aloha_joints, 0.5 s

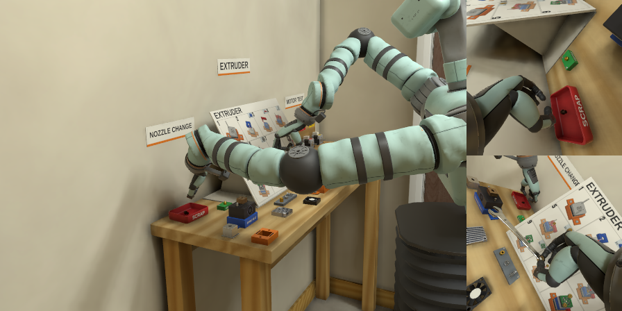R joints 138 66 -122 127 83 -59 109, 502 -137 123, -1 0 -100, 99 10 -1, 0, tips 15 29 91, 15 49 92, 5 29 64. L joints 85 29 -48 50 99 -64 -42, 729 53 52, 41 6 -91, -18 98 -2, 7, tips 15 -25 91, 15 -54 92, 5 -37 62. Torso joints 165. Base. Camera 295 1050 404, 29 -93 -22, -96 -29 -4
[1.483, 0.503, -0.842, 0.877, 1.724, -1.117, -0.726, 0.09, 0.015, -0.025, 0.091, 0.015, -0.054, 0.092, 0.005, -0.037, 0.062, 2.409, 1.146, -2.126, 2.217, 1.441, -1.025, 1.895, 0.00, 0.015, 0.029, 0.091, 0.015, 0.049, 0.092, 0.005, 0.029, 0.064, 0.165, 0.000, 0.000, 0.000]

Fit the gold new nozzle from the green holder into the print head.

[1.518, 0.535, -0.980, 1.053, 1.632, -1.117, -0.099, 0.09, 0.015, -0.026, 0.091, 0.015, -0.053, 0.092, 0.005, -0.036, 0.062, 2.411, 1.148, -2.125, 2.217, 1.444, -1.026, 1.894, 0.00, 0.019, 0.055, 0.070, 0.022, 0.025, 0.070, 0.005, 0.029, 0.064, 0.164, 0.000, 0.000, 0.000]
